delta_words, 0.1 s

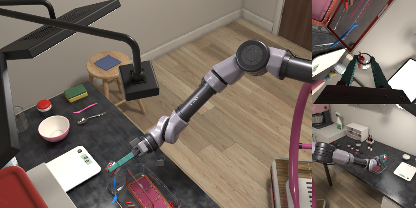R -198 1055 829, -82 23 -52, 16 -80 -59, 38. Camera 1199, -3 67 74, 100 4 0

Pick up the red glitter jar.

R right 2 down 1 near 3 tipaway 6 ccw 1 tipleft 5 close 6
